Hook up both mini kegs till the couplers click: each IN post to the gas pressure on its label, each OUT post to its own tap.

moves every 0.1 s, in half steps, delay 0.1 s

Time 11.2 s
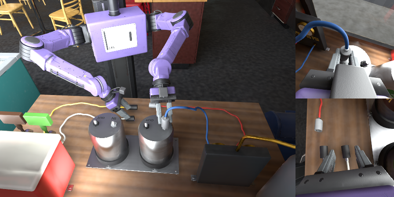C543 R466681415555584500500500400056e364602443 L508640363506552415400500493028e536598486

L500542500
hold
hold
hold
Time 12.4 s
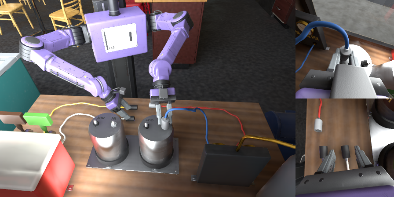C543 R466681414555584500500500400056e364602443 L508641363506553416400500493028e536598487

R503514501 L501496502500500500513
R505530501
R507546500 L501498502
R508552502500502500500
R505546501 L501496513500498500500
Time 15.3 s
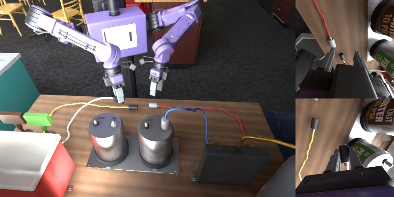C543 R459649406506596471550472418028e382572455 L501660429481597485455478413056e556589506

R472452465474476534500 L491560536529476529500
R470456462474474534500 L491564531532476530500e519550493
R471460459476474533500 L490564527531476528500e518554491
R469464456476476533500 L491562520528476527500
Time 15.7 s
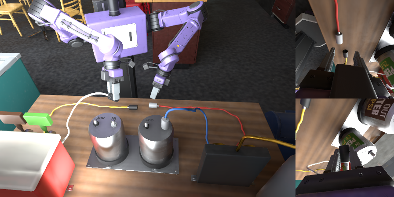C543 R454641400493590457567472431028e386567460 L499671435465594498471488405056e559597505

R469468453476476533500 L494556513523480523500
R470472450474476534500 L495544508518484517500
R471476445474474534500 L496530505512490512500
R471480440474474534500 L498516504507494508500
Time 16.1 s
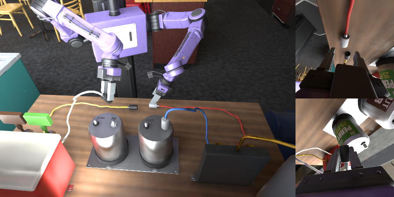C543 R449636392484581443581478445028e389564463 L498680437453588506483498401056e560603504

R471484436474476534500
R473488432473476533500
R476492430475476532500 L500500500
R477496432476476531500
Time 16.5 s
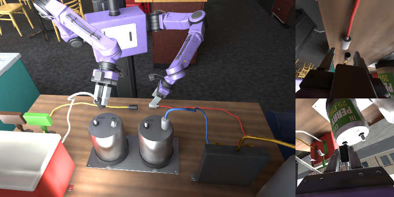C543 R445634383479569431590487459028e392563463 L498681438451587507485500401056e561604504

R481498437479478527500
R484500451485484521500
R491500466489490513500
R496498481494494509500
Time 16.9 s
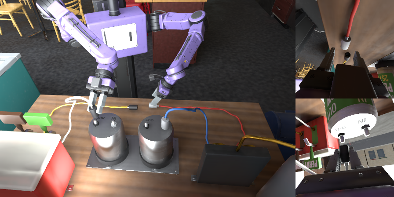C543 R441633371478556420596498472028e395565462 L498681437451587507485500401056e561604504

hold
hold
hold
R499508503
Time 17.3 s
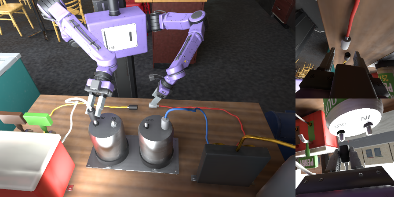C543 R441633369478553418597500474028e395565462 L498681438451587507485500401056e561604504

R498516504
R498524504
R499528503
R499532503
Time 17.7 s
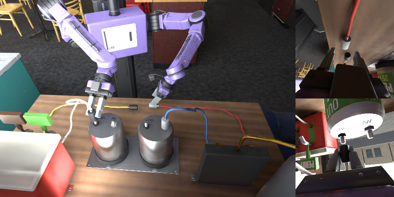C543 R440636370478553418597500474028e395566461 L498681438451587507485500401056e561604504

R501534502
R500534500
R500540500
R500540500
